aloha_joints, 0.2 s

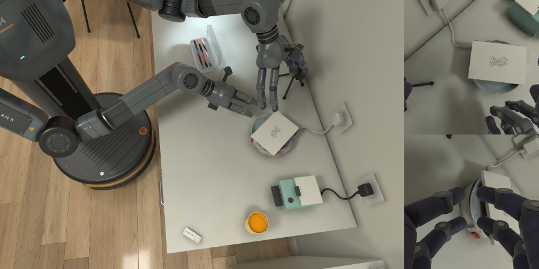R joints 43 -8 -69 76 2 -56 80, 699 335 853, 68 45 -58, 71 -20 67, 13, tips 22 -16 175, 22 16 176, -22 16 176, -22 -17 175. L joints 36 41 -3 89 -139 88 -90, 771 402 968, 58 -1 -82, -2 -100 0, 151, tips 22 92 173, 22 -92 173, -22 -92 173, -22 92 173. Torso joints 562. Camera 849 -149 1664, -24 33 -91, 79 61 1
[0.627, 0.712, -0.050, 1.553, -2.418, 1.536, -1.564, 1.00, 0.022, 0.092, 0.173, 0.022, -0.092, 0.173, -0.022, -0.092, 0.173, -0.022, 0.092, 0.173, 0.752, -0.141, -1.212, 1.327, 0.027, -0.980, 1.393, 0.09, 0.022, -0.016, 0.175, 0.022, 0.016, 0.176, -0.022, 0.016, 0.176, -0.022, -0.017, 0.175, 0.562]

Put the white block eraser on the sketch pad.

[0.582, 0.764, 0.005, 1.595, -2.369, 1.564, -1.569, 1.00, 0.022, 0.093, 0.174, 0.022, -0.093, 0.174, -0.022, -0.092, 0.173, -0.022, 0.093, 0.173, 0.730, -0.091, -1.224, 1.429, 0.019, -1.029, 1.405, 0.09, 0.022, -0.016, 0.175, 0.022, 0.016, 0.176, -0.022, 0.017, 0.176, -0.022, -0.017, 0.175, 0.562]
